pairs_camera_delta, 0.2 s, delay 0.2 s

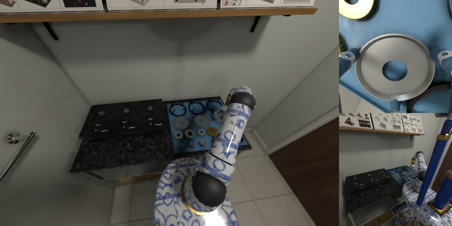R 435 37 932, 1 65 76, -38 -70 60, 117, tips 0 -68 148, 57 33 147, -58 33 147. Base. Camera 757, 0 -65 -76

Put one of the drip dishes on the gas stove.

position x=-47 y=-42 z=-44 grip=-15 thumb thumb_x=+0 thumb_y=+12 thumb_z=+1 index index_x=-15 index_y=-9 index_z=+1 middle middle_x=+16 middle_y=-10 middle_z=+2 | base forward=+0 left=+0 turn_left=+0.0
